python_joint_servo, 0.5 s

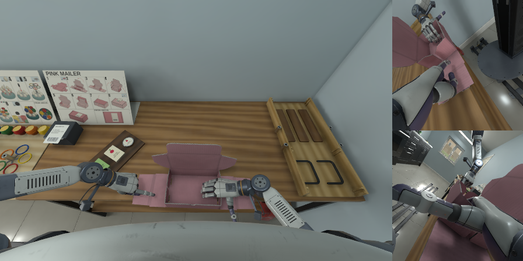R joints -12 25 -23 92 91 -61 -99, 293 -69 778, 2 48 -88, 2 88 48, 69, tips 122 1 31, 21 84 125, 3 84 125, -12 85 122, -29 92 108. L joints 46 69 -100 105 98 -29 -76, 305 281 798, 1 8 -100, 3 100 9, 0, tips 26 -83 88, 26 -143 97, 6 -40 64, -9 -38 59, -21 -37 55. Torso joints 823. Base. Head 0 54. Camera 121 0 1525, 58 0 -81, 0 -100 0
right.servo_j([-0.202, 0.444, -0.399, 1.611, 1.585, -1.065, -1.721])
right.gripper.move(0.069)
right.move_thumb(0.122, 0.001, 0.031)
right.move_index(0.021, 0.084, 0.125)
right.move_middle(0.003, 0.084, 0.125)
right.move_ring(-0.012, 0.085, 0.122)
right.move_little(-0.029, 0.092, 0.108)
left.servo_j([0.808, 1.211, -1.750, 1.832, 1.717, -0.508, -1.326])
left.gripper.move(0.000)
left.move_thumb(0.026, -0.083, 0.088)
left.move_index(0.026, -0.143, 0.097)
left.move_middle(0.006, -0.040, 0.064)
left.move_ring(-0.009, -0.038, 0.059)
left.move_little(-0.021, -0.037, 0.055)
torso.move(0.823)
base.move(0.000, 0.000, 0.000)
head.move(-0.001, 0.951)

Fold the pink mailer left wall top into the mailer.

right.servo_j([-0.197, 0.440, -0.404, 1.593, 1.574, -1.062, -1.718])
right.gripper.move(0.066)
right.move_thumb(0.122, 0.000, 0.031)
right.move_middle(0.005, 0.078, 0.125)
right.move_little(-0.029, 0.093, 0.108)
left.servo_j([0.300, 1.345, -1.415, 1.719, 2.678, -0.410, -2.260])
left.move_thumb(0.027, -0.083, 0.088)
left.move_index(0.026, -0.144, 0.097)
left.move_ring(-0.010, -0.038, 0.059)
left.move_little(-0.020, -0.037, 0.055)
head.move(-0.004, 0.950)
